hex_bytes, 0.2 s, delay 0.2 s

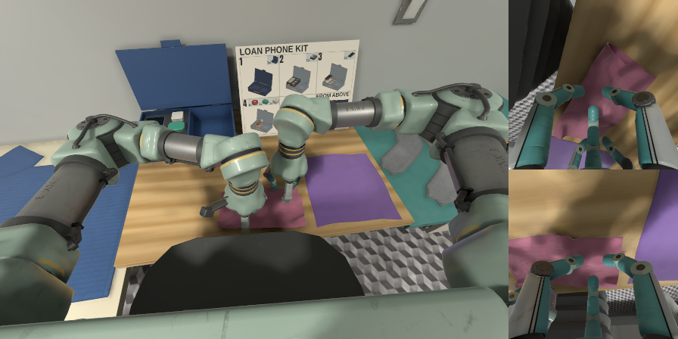R 85 497 296, 0 99 -11, 88 -6 -48, 34, tips 0 -25 147, 22 12 147, -21 12 146. L -22 498 224, 0 100 1, -88 -1 48, 31, tips 0 24 146, 21 -12 146, -21 -12 147. Base. Head -4 53. Camera 546, 0 80 60, 100 0 0

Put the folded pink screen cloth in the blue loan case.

7556D681C7F67E881CC1A80080080080080080080080080079864280B80C7DC836C52800800800800800800800800800800800800800800
